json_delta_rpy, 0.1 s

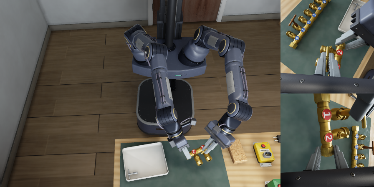R 730 72 904, 37 44 -82, 83 25 51, 28. L 737 145 972, 37 -43 -82, -81 -58 -6, 6. Camera 1146 -65 1941, -58 -7 -81, -6 100 -4

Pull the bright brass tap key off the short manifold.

{"right": {"position": {"x": 0.0, "y": -0.4, "z": 0.6}, "rotation": {"roll": 0.2, "pitch": 0.1, "yaw": -0.2}, "grip": 0.00}, "left": {"position": {"x": 0.2, "y": -1.0, "z": 6.2}, "grip": 0.00}}
